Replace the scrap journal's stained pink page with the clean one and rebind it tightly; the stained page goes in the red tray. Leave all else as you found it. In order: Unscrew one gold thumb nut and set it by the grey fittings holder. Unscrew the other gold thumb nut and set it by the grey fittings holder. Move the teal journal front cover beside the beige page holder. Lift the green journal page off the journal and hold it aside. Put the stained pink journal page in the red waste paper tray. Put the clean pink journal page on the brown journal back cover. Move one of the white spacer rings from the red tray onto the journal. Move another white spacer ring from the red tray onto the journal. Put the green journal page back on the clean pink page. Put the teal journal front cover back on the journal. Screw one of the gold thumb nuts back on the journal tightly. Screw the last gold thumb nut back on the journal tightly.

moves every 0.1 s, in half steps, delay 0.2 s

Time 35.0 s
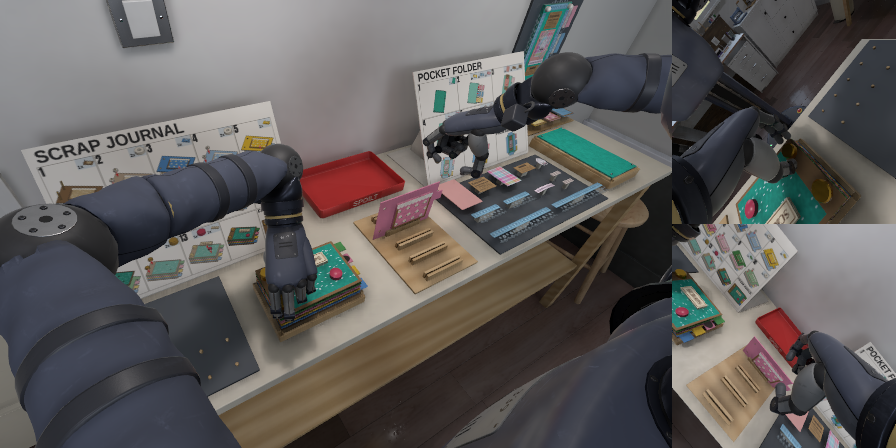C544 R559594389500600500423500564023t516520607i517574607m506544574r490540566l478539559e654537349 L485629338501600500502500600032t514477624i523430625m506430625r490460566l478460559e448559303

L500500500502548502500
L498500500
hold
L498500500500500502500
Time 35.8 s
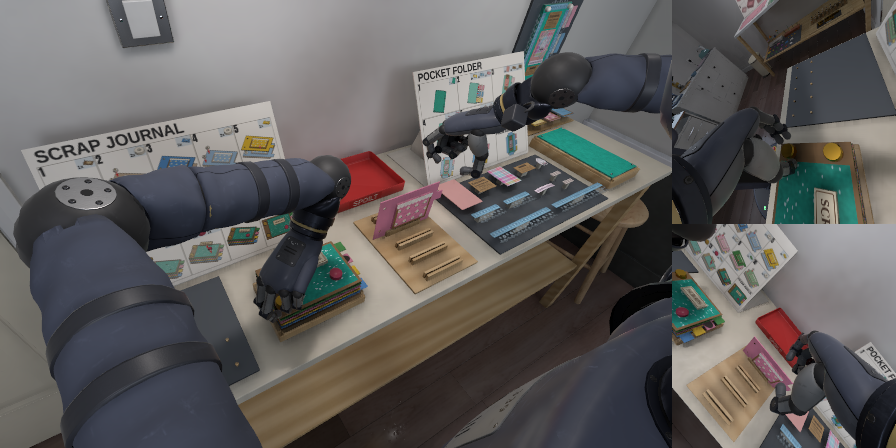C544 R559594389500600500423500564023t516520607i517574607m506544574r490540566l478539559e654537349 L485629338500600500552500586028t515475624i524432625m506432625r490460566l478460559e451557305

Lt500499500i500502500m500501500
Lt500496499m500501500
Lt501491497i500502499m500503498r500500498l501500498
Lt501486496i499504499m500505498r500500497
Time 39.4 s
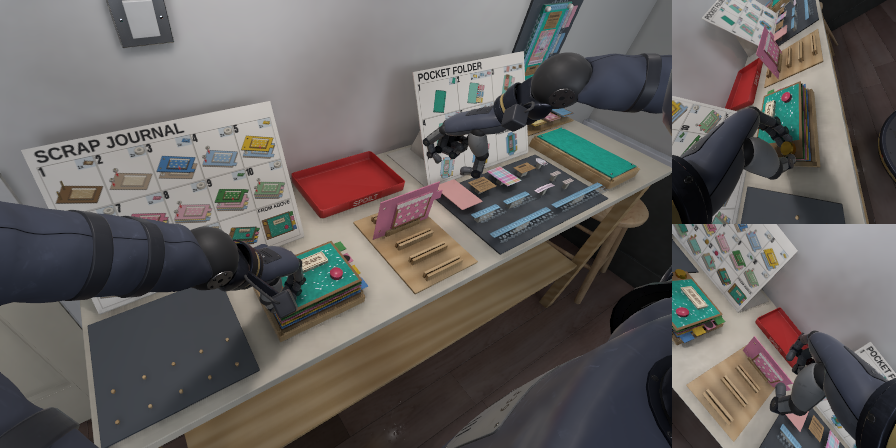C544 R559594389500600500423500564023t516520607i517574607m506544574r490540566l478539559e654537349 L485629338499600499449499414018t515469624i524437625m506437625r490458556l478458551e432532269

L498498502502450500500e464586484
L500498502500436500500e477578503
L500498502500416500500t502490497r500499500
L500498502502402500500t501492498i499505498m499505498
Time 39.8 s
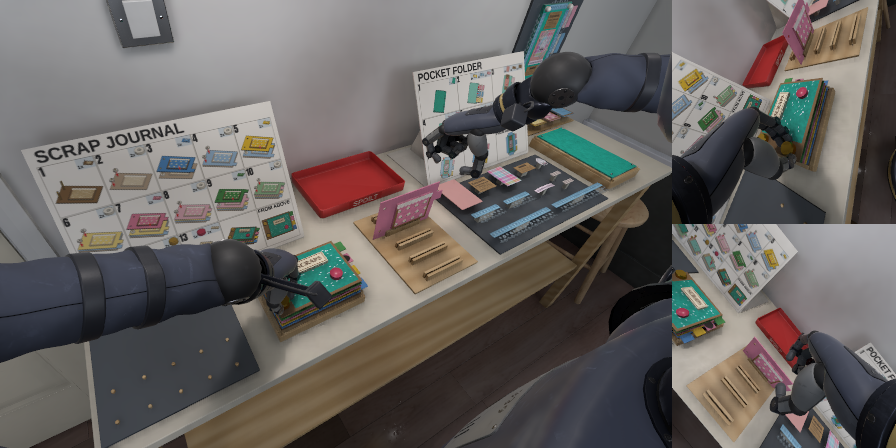C544 R559594389500600500423500564023t516520607i517574607m506544574r490540566l478539559e654537349 L485629338500600499487499401018t516469624i524437625m506437625r490458556l478458551e424549266

L500498500502396500500t501490497e538514587
L500498500500394500500t501488497i499506498m500505498
L500500500500394502500e561498598
L500500500498394502500e564502590
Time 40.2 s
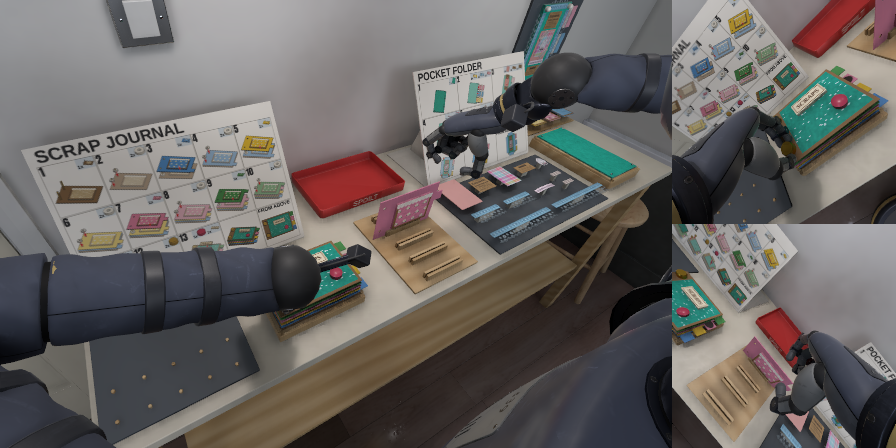C544 R559594389500600500423500564023t516520607i517574607m506544574r490540566l478539559e654537349 L485629338501600501557500418018t516470624i524437625m506437625r490457556l478458551e431555282

L498498500498394502500t501487496e561500576
L498500500498394502500e569474567
L498500500498394502500e568454555
L498498500498416502500e548464534
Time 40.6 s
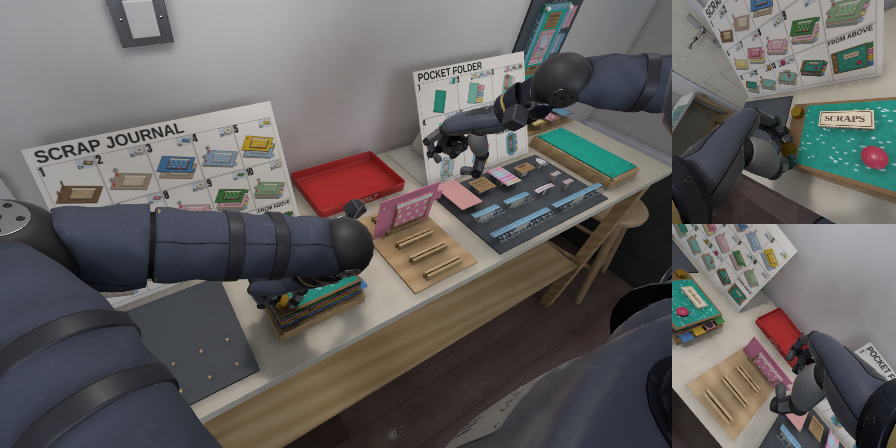C544 R559594389500600500423500564023t516520607i517574607m506544574r490540566l478539559e654537349 L485629338501600501598500481018t516470624i524437625m506437625r490457556l478458551e444553298

L498498498498458502500
L498498498498488500500
Lt502489497i499504499
L498498498500500500500t502488497i498505499
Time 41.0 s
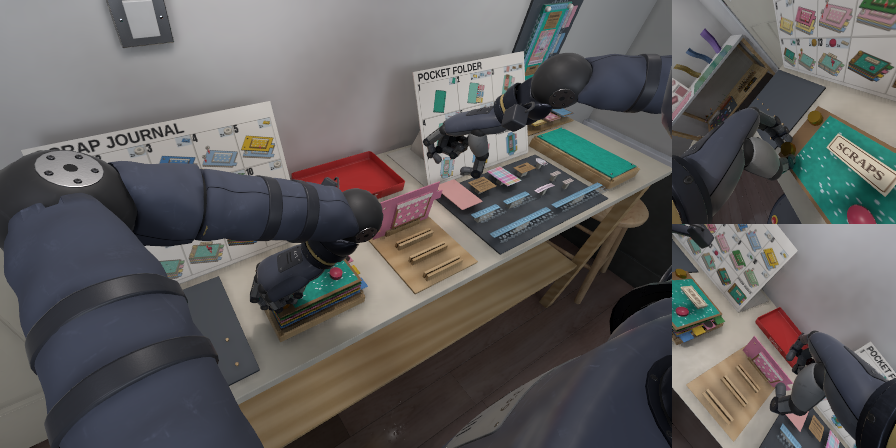C544 R559594389500600500423500564023t516520607i517574607m506544574r490540566l478539559e654537349 L485629338500600500598500519018t515470624i524437625m506437625r490457556l478458551e450549303

Lt502487497
hold
Li499506498
L498498498500506500500t501494498i500503499m500503499
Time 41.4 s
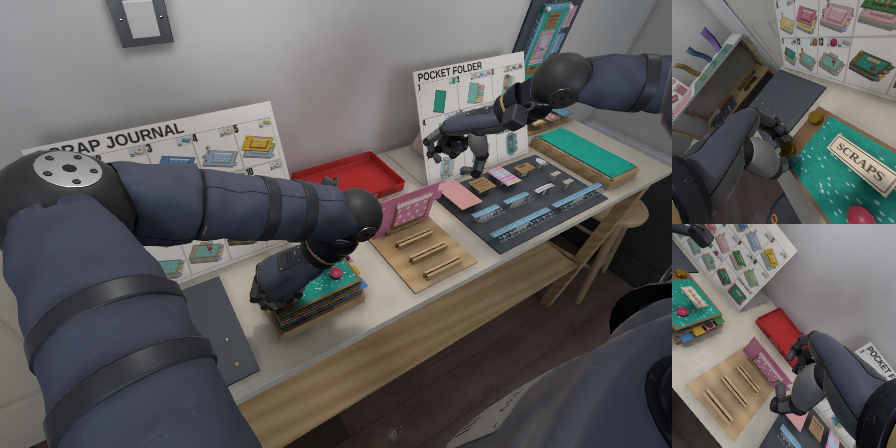C544 R559594389500600500423500564023t516520607i517574607m506544574r490540566l478539559e654537349 L485629338500600500598500519018t516470624i523437625m506437625r490457556l478458551e450549303

L498500500500520500500t500500499i501500500m500500501
L498500500500546500500t500501500i500498500m500498500
L498500500500580500500t500502500i500497500m500497500e475474471
L498500498500604500500t500503500i499495500m500496499
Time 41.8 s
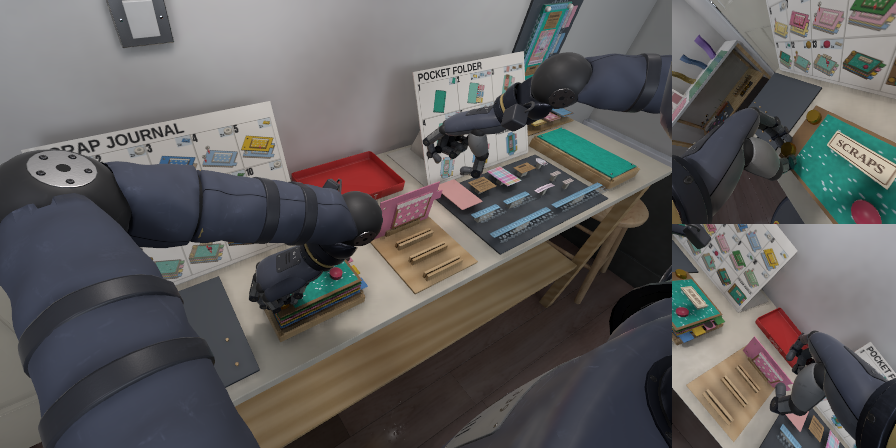C544 R559594389500600500423500564023t516520607i517574607m506544574r490540566l478539559e654537349 L485629338500600500600500502021t516472624i524436625m506437625r490457556l478458551e449548301

L500500498500610500500t500503500m500496500e451472440
L500500498500610500500t499503500i500497500
L502498498500612500500m500498500r500502503l500501503e440484414
L502500498500612500500m500498500r500503504
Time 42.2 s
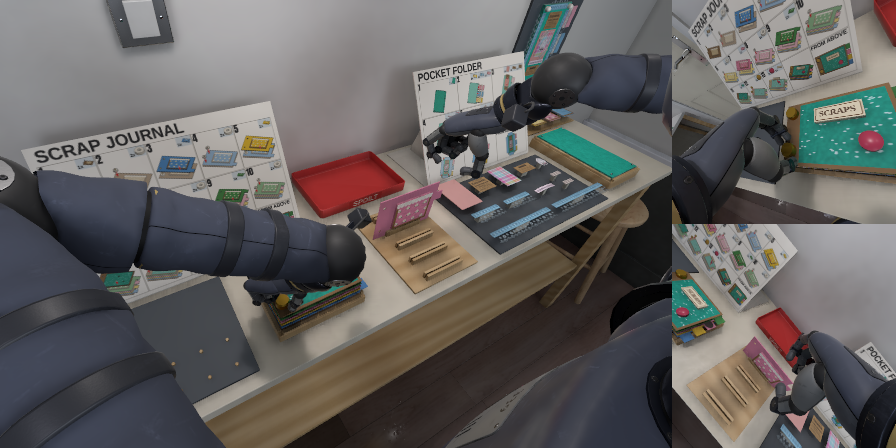C544 R559594389500600500423500564023t516520607i517574607m506544574r490540566l478539559e654537349 L485629338500600500573500432029t516475624i523431625m506432625r490457556l478458551e439543290

L500500498500612500500i500499500r500502507l501502506e449488405
L500500498500608498500l501501503
L500500500500604498500r500500504e492460447
L502500500500590498500l500500502
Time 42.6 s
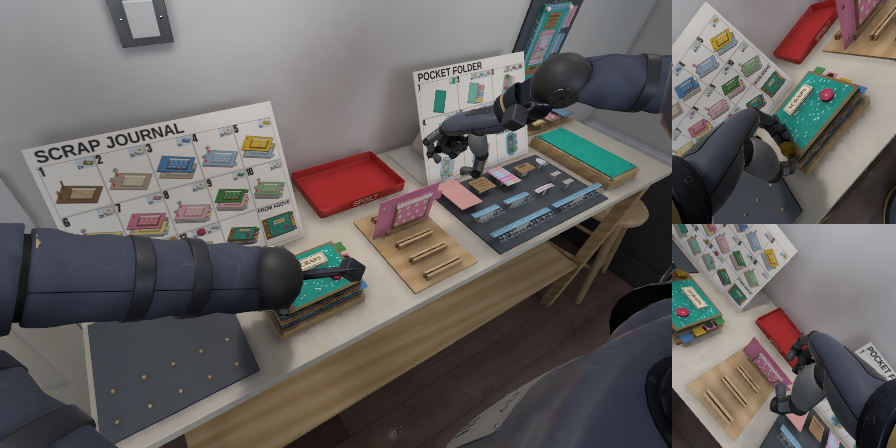C544 R559594389500600500423500564023t516520607i517574607m506544574r490540566l478539559e654537349 L485629338499600499500499400031t515476624i523430625m506430625r490459562l478461556e430540271

L502498502500562498500r500500502
L500498502500536498500r500500502e531456514
L498498502500526500500l500500502e515480508
L498498500500524500500e504496502
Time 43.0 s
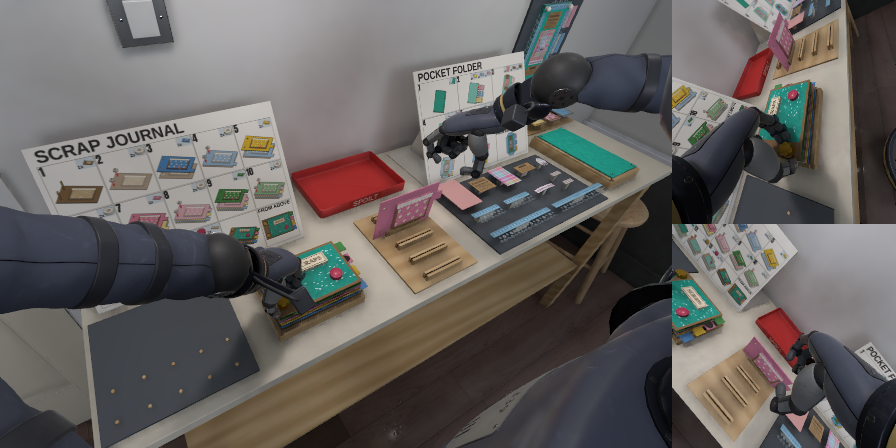C544 R559594389500600500423500564023t516520607i517574607m506544574r490540566l478539559e654537349 L485629338499600500453499412032t515476624i523430625m506430625r490460565l478461558e435528271

L496500502502524500500
L500500500502526500500l501500501e473538487
L502500500500526500500
L500500498498526498500
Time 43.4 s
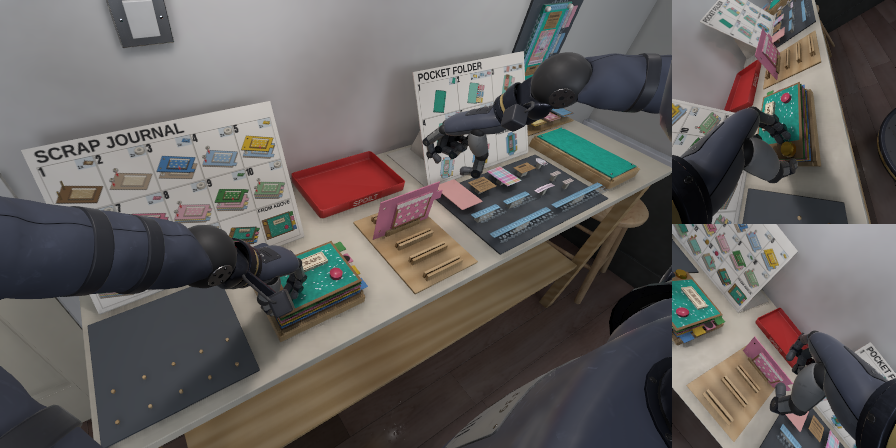C544 R559594389500600500423500564023t516520607i517574607m506544574r490540566l478539559e654537349 L485629338499600501438500422032t515476624i523430625m506430625r490460566l478461559e433531270

L498500500500534500500
L500500500500554500500e472580495
L500500498500568500500
L500500500500580500500
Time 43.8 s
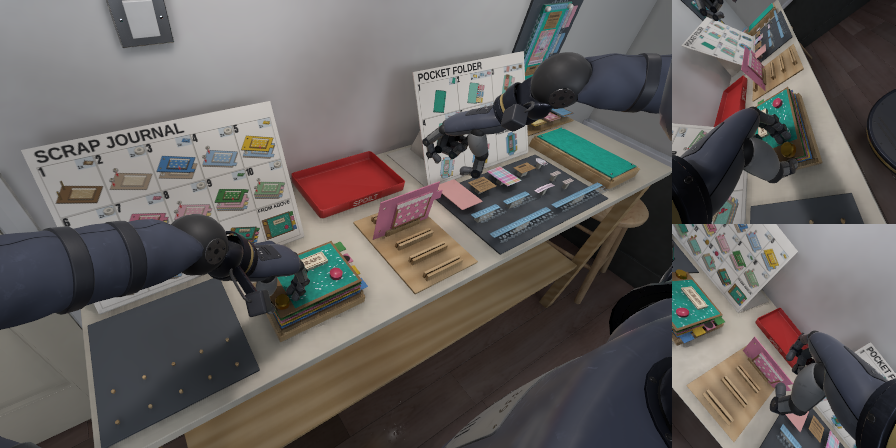C544 R559594389500600500423500564023t516520607i517574607m506544574r490540566l478539559e654537349 L485629338499600500419499442032t515476624i523430625m506430625r490460566l479461560e425547266

L500500500500596500500e512550552
L500500500500608500500
L502500500500612500500e539522581
L500502500500612500500
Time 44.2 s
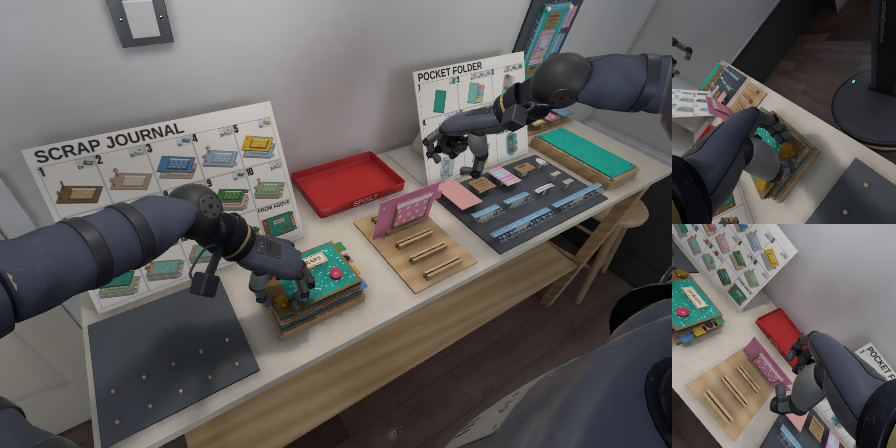C544 R559594389500600500423500564023t516520607i517574607m506544574r490540566l478539559e654537349 L485629338500600500400500505032t515476624i523430625m506430625r490460566l479461560e427558276

L500500500500612502500e554506583
L500502500500610502500
L500500500500610504500e560492570
L500502500500612504500
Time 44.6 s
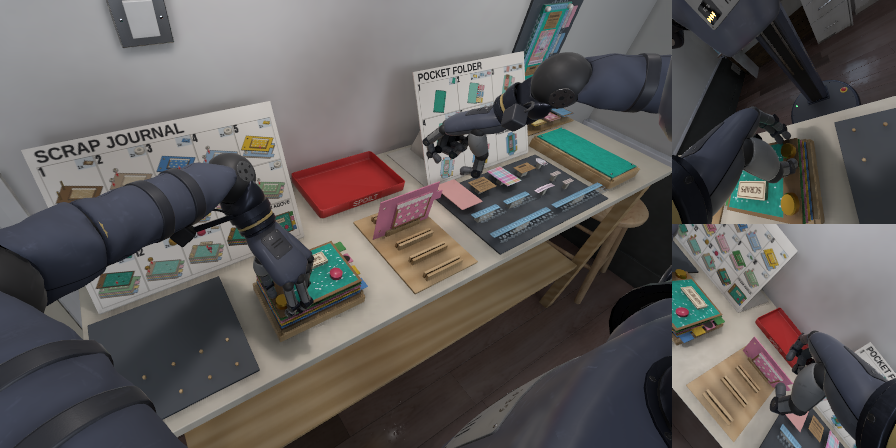C544 R559594389500600500423500564023t516520607i517574607m506544574r490540566l478539559e654537349 L485629338501600501436500577032t515476624i523430625m506430625r490460566l479461560e437561292

L498500502500612504500e554484551
L498500502500612504500
L498500502502612504500e535478526
L498500500502592502500
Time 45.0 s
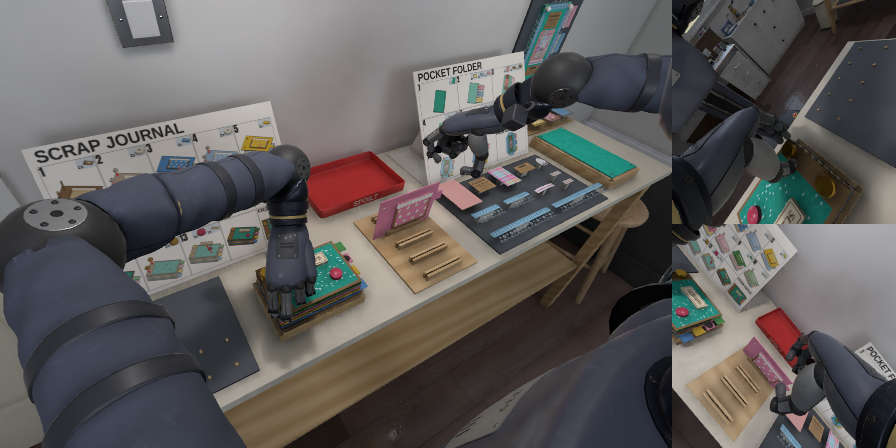C544 R559594389500600500423500564023t516520607i517574607m506544574r490540566l478539559e654537349 L485629338501600500512500599032t515476624i523430625m506430625r490460566l479461560e448559303

L498500500502548502500
hold
hold
hold
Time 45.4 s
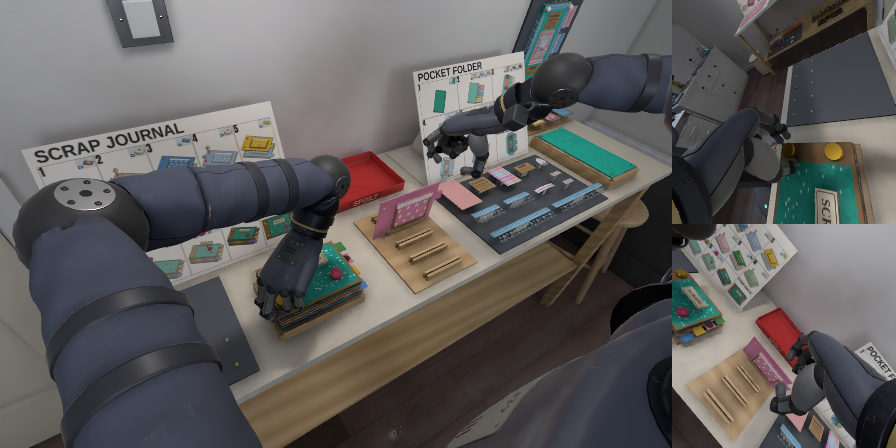C544 R559594389500600500423500564023t516520607i517574607m506544574r490540566l478539559e654537349 L485629338500600500551500586032t515476624i523430625m506430625r490460566l479461560e450557305

Lt500495500i500504500m500504500
hold
Lt500495500m500504500
Lt500501500i500504500m500504500
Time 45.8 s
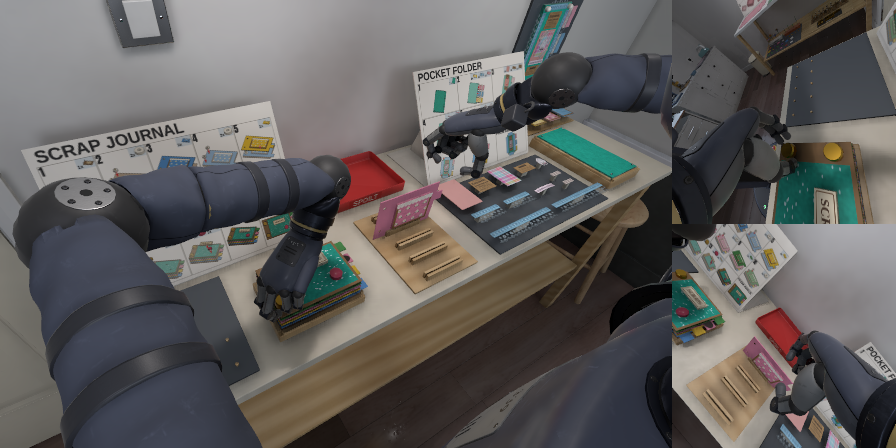C544 R559594389500600500423500564023t516520607i517574607m506544574r490540566l478539559e654537349 L485629338500600500551500586026t515474624i523433625m506433625r490460566l479461560e450557305

Lt500501500m500504501
Lt500499499i500499500m500499500
Lt500493499i500500499m500501500r500500499l500500499
Lt501487497i500503499m500503498r500500497l500500497
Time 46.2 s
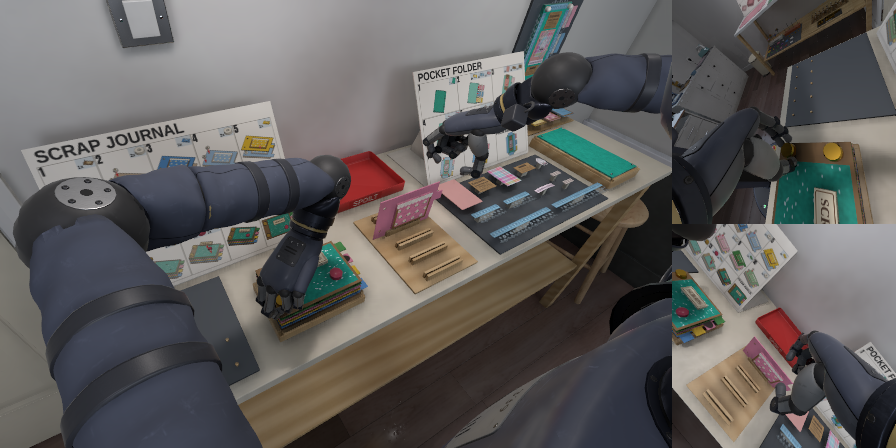C544 R559594389500600500423500564023t516520607i517574607m506544574r490540566l478539559e654537349 L485629338500600500551500586023t515474624i523436625m506437625r490460566l479461560e450557305

Lt501484496i499506499m500506498
Lr500500497
L498498498500482500500m499505498r500500497l501499498
L498498498500440500500l501499498e489510493
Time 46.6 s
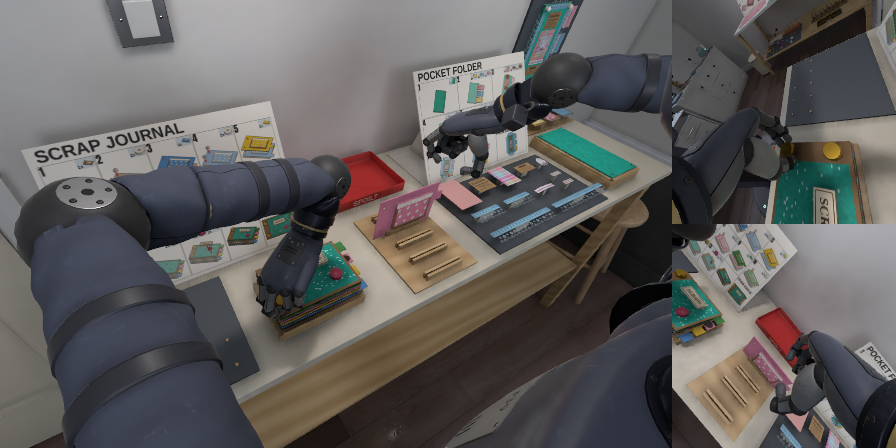C544 R559594389500600500423500564023t516520607i517574607m506544574r490540566l478539559e654537349 L485629338500600501551500586018t515470624i523437625m507437625r490460563l479461557e450557305

L498498498500408500500i500505499r500500497l501499498
L500498498500396500500r500500497l500500498e469516476
L500498498500394498500l500500498e460508465
L500498498500392498500r500499497l500500498
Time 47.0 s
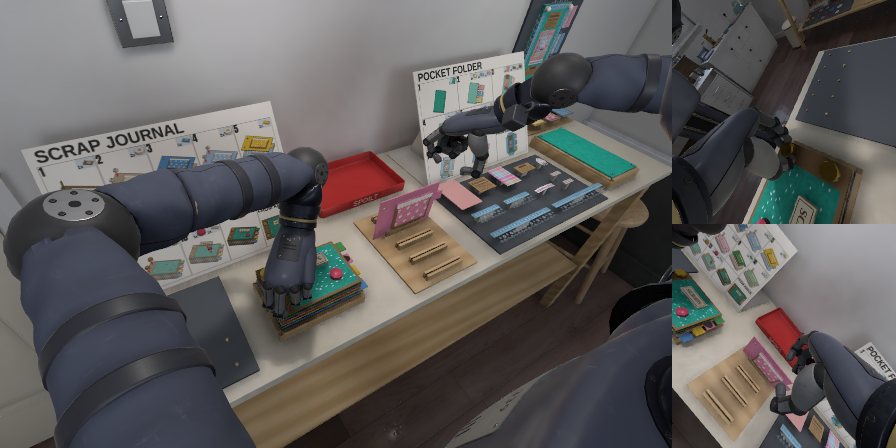C544 R559594389500600500423500564023t516520607i517574607m506544574r490540566l478539559e654537349 L485629338499600500497500600018t514470624i523438625m506437625r491460560l479460554e446560302

L500498498500392498500e446504443
L500498498500394498500m500506498r499499498l500499498
L500498498500394498500e444498427
L500498498500392498500
